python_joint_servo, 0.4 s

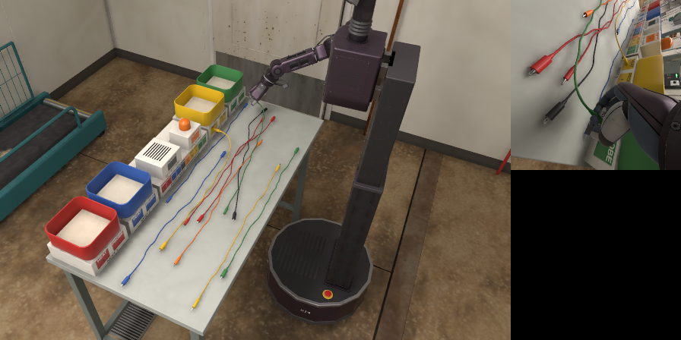R joints 21 53 -48 84 63 -34 -63, 467 -292 50, 34 -33 -88, 34 92 -21, 0, tips 15 30 90, 16 46 92, 5 38 52, -8 36 47, -18 35 43. Torso joints 839. Base. Camera -38 1313 1262, 21 -68 -70, -94 -33 4
arm.servo_j([0.359, 0.926, -0.841, 1.472, 1.102, -0.597, -1.093])
arm.gripper.move(0.000)
arm.move_thumb(0.015, 0.030, 0.090)
arm.move_index(0.016, 0.046, 0.092)
arm.move_middle(0.005, 0.038, 0.052)
arm.move_ring(-0.008, 0.036, 0.047)
arm.move_little(-0.018, 0.035, 0.043)
torso.move(0.839)
base.move(0.000, 0.000, 0.000)

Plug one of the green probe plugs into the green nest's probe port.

arm.servo_j([0.451, 0.866, -0.876, 1.199, 1.521, -0.610, -1.798])
arm.move_thumb(0.017, 0.037, 0.086)
arm.move_index(0.018, 0.037, 0.086)
arm.move_ring(-0.008, 0.037, 0.046)
arm.move_little(-0.018, 0.035, 0.042)
